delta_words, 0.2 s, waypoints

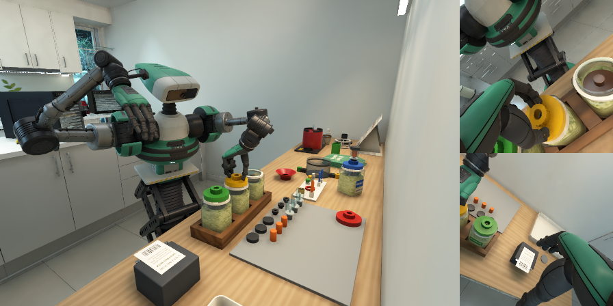R -259 125 672, -1 100 -1, 80 0 -60, 96, tips 15 -12 123, 21 106 124, 4 106 125, -13 107 122, -28 104 102. L 23 317 818, 1 100 -1, 78 -1 -62, 42, tips 15 -18 124, 25 -75 126, 7 -76 125, -10 -42 57, -22 -41 52. Base. Camera 491, 0 27 96, 100 1 0

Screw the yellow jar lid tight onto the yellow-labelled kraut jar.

R right 0 L right 0 ccw 21 open 13t500505500i499491499m500493500r500502504l501502505 B500500500
